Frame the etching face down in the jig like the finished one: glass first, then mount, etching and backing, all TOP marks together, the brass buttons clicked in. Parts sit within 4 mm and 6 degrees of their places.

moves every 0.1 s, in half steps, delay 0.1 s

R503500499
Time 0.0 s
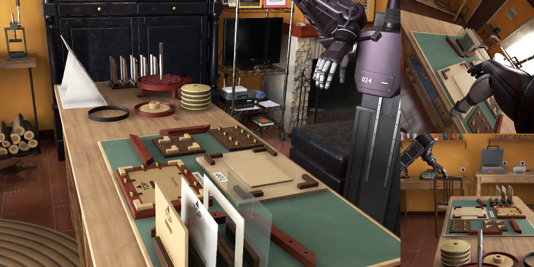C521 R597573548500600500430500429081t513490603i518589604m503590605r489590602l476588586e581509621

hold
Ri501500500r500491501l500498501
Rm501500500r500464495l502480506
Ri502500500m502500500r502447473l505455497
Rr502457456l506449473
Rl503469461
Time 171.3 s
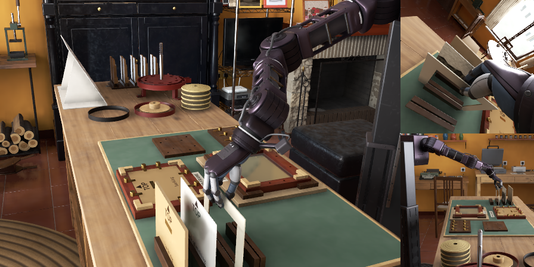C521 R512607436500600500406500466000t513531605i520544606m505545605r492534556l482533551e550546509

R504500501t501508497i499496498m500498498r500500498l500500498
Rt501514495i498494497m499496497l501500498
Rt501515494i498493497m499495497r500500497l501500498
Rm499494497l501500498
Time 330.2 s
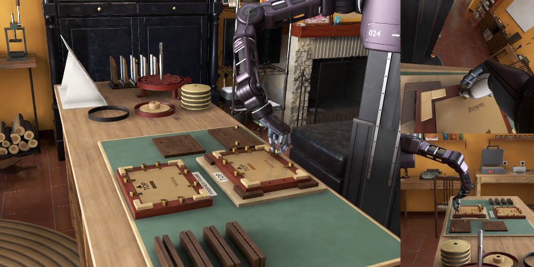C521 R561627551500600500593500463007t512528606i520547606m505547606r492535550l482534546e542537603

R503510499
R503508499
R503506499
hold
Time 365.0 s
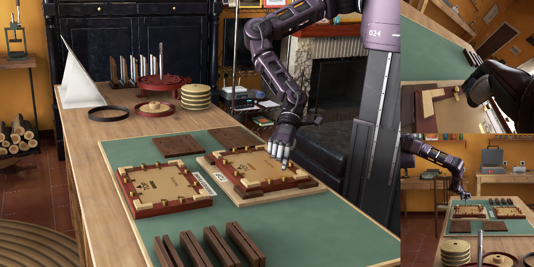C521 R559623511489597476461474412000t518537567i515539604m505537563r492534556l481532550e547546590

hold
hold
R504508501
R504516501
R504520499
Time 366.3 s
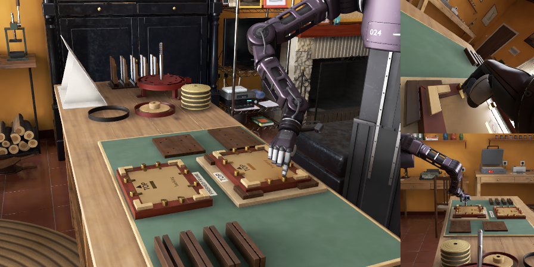C521 R559627511489596474461471412000t518537567i515540604m505537563r492534556l481532550e549550590

R502538501507500498500
R502526501
R500512500i500502501e498494493
R501498498e494486494
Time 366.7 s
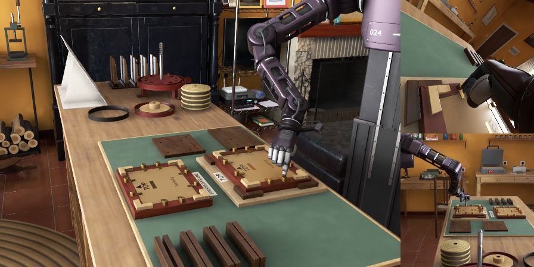C521 R559627511489596475461472412000t518537567i515540605m505537563r492534556l481532550e549550590

R503486503
R514478526
R524476557i499500500
R533484580i500499500e489492560
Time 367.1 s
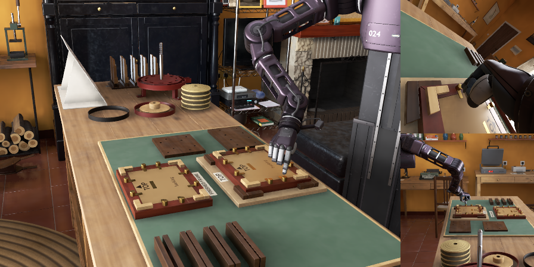C521 R560624514489597477461474412000t518537567i515541605m505537563r492534556l481532550e546547594

R535492585e494498564
R534502578e499502557
R526508563
R517514536
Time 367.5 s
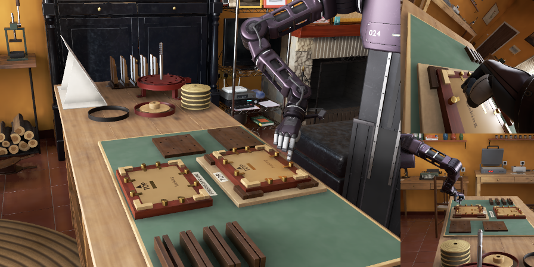C521 R566623530489597476461474412000t518537567i515540605m505537563r492534556l481532550e546547605

R508516513
R504516501
R503516499
R503520499
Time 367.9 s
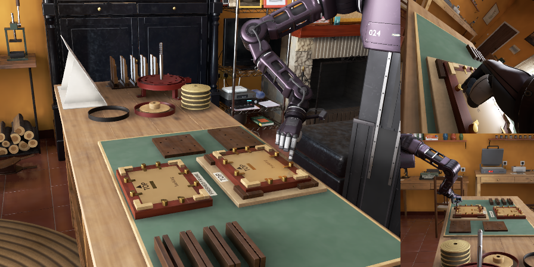C521 R568626533489597476461474412000t518537567i515540605m505537563r492534556l481532550e547549606

R502522501
R504528501
R502532501i500501500
R502534501
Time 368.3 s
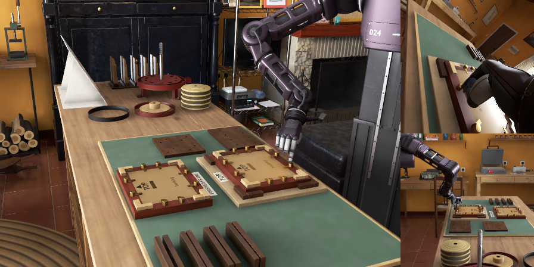C521 R568627533489596475461472412000t518537567i515540604m505537563r492534556l481532550e548550606

R502536501
Ri499502501
Ri499504501
R502524501i499503501
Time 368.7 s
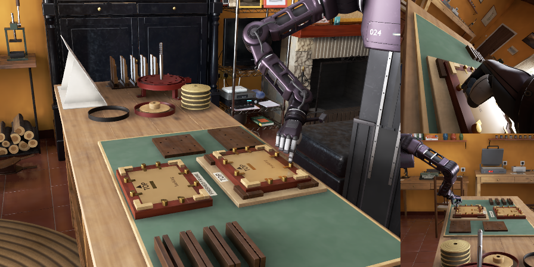C521 R568627533489596474461472412000t518537567i514540604m505537563r492534556l481532550e548551607

R500512500i500501500e498498493
R499498497i499503501e495490496
R497486501e492484504
R492478523i499502501e491478526
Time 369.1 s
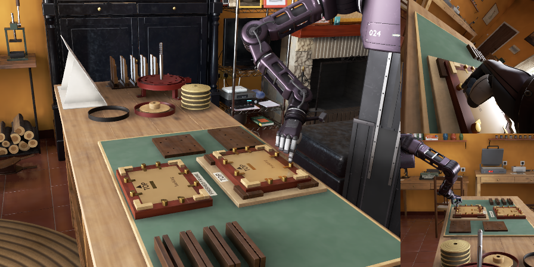C521 R567626533489597476461474412000t518537567i514543605m505537563r492534556l481532550e547549606

R485476548i500497499e491470550
R479484565
R477494570
R479502565i500499500
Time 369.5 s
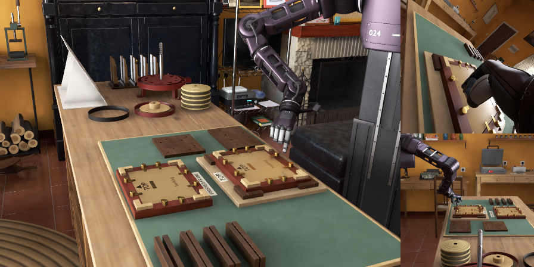C521 R563623545489597476461474412000t518537567i514541605m505537563r492534556l481532550e546544618

R482504551
R489506530
R496506511
hold
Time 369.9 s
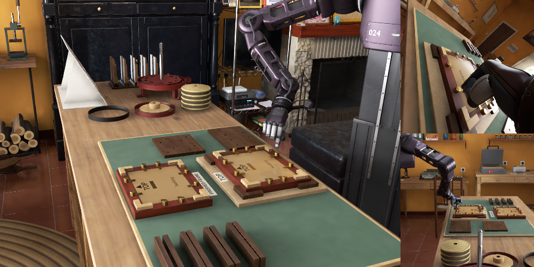C521 R561624552489597476461474412000t518537567i514540605m505537563r492534556l481532550e547542625

hold
hold
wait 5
R501506498
R501510498
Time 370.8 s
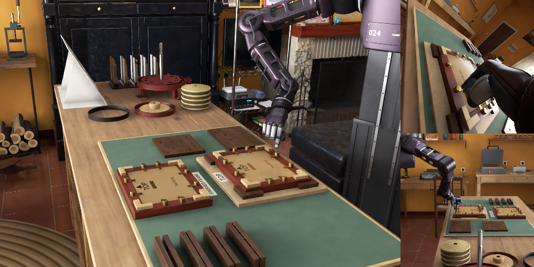C521 R561624552489597476461474412000t518537567i514540605m505537563r492534556l481532550e547542625

R501512498
R501514498
R501518498e500508489
R503522499
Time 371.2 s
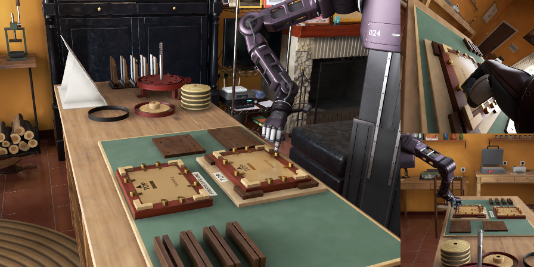C521 R560627552489596476461474412000t518537567i515540604m505537563r492534556l481532550e547544623

R502524501
R501528503
R502530501
R500532500i500501500
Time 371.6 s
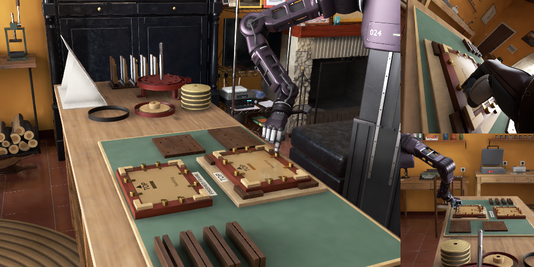C521 R561627552488596475461472412000t518537567i514540605m505537563r492534556l481532550e547544623

R500532500
R500530500i500502501
R501520503i500502501
R502508501
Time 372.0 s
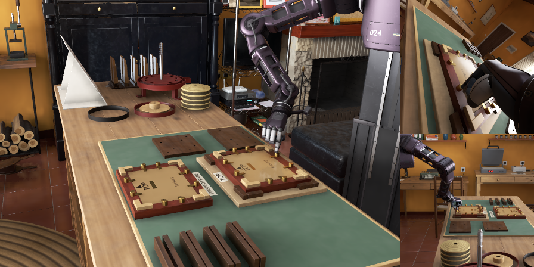C521 R561627552489596475461472412000t518537567i515540605m505537563r492534556l481532550e547544623

R501494498i500501500
R496482501
R473476511
R447476528e498460535
